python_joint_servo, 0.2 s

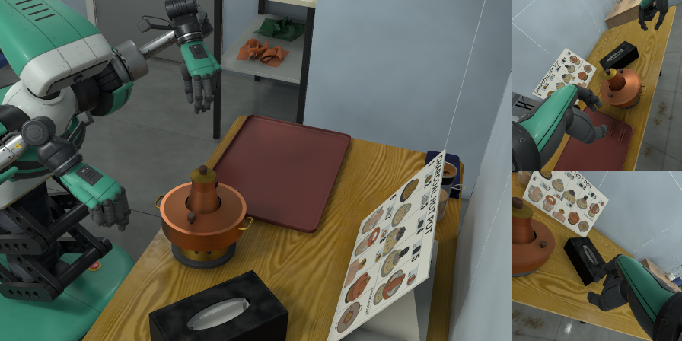R joints 119 69 -59 117 79 -88 42, 563 -245 223, 11 4 -99, 99 8 11, 11, tips 15 28 124, 15 66 125, 6 43 74, -10 41 66, -21 39 60. L joints 150 58 -81 113 105 -83 33, 498 132 289, 1 -6 -100, -87 48 -4, 36, tips 15 -21 124, 24 -72 126, 7 -72 125, -10 -40 66, -21 -39 59. Torso joints 55. Base. Camera 1221 -914 1017, -38 72 -59, 87 50 5
right.servo_j([2.073, 1.204, -1.024, 2.047, 1.380, -1.534, 0.730])
right.gripper.move(0.011)
right.move_thumb(0.015, 0.028, 0.124)
right.move_index(0.015, 0.066, 0.125)
right.move_middle(0.006, 0.043, 0.074)
right.move_ring(-0.010, 0.041, 0.066)
right.move_little(-0.021, 0.039, 0.060)
left.servo_j([2.617, 1.017, -1.406, 1.967, 1.841, -1.449, 0.577])
left.gripper.move(0.036)
left.move_thumb(0.015, -0.021, 0.124)
left.move_index(0.024, -0.072, 0.126)
left.move_middle(0.007, -0.072, 0.125)
left.move_ring(-0.010, -0.040, 0.066)
left.move_little(-0.021, -0.039, 0.059)
torso.move(0.055)
base.move(0.000, 0.000, 0.000)

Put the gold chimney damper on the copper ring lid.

finish()
